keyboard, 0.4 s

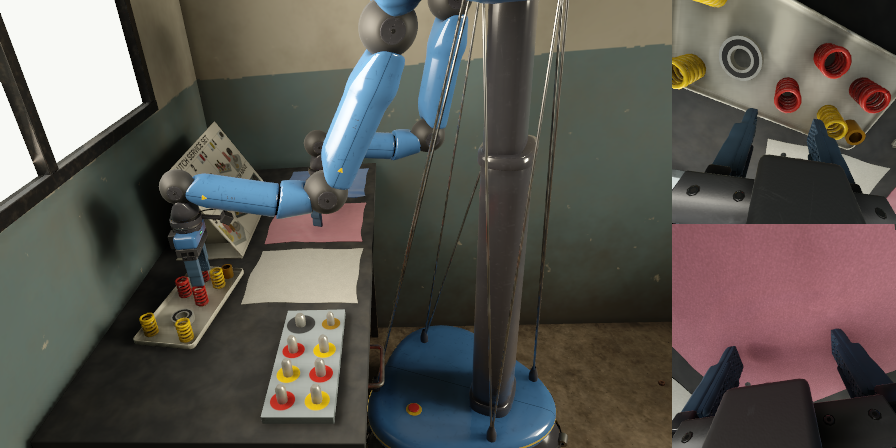R -98 716 1390, 0 100 0, 45 0 90, 94. L -382 655 1024, 0 100 0, -1 0 100, 54. Base. Camera 1545, -5 48 88, 100 9 0

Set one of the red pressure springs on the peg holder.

B 18 5 0.0
